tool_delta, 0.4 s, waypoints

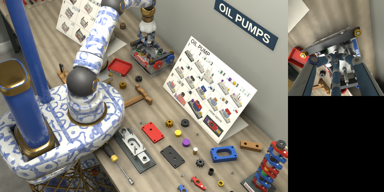R 24 1132 1398, -1 100 0, 95 1 -33, 6, tips 0 -11 146, 10 6 146, -9 6 146. Base. Camera 1236, 0 74 67, 100 -1 0

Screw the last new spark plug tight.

R500500499500500541494t500511494i485492491m514489490 B500500500
